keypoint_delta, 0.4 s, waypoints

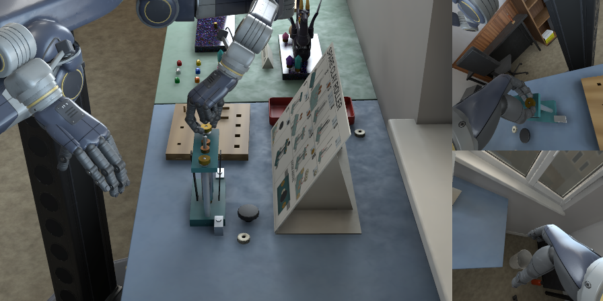R -238 714 993, 0 100 0, 90 0 -44, 96, tips 15 -12 123, 21 106 124, 4 106 125, -13 107 122, -28 104 102. L -71 917 1454, 0 100 0, 90 0 43, 18, tips 16 -31 124, 23 -64 125, 6 -64 125, -10 -42 56, -22 -42 51. Base. Camera 1100, -2 56 83, 100 3 0

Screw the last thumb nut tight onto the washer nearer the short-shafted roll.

R500500499500500500500500500 L500500497487500476513500528t501500500i499500500m500501500r500501500l500500500 B500500500
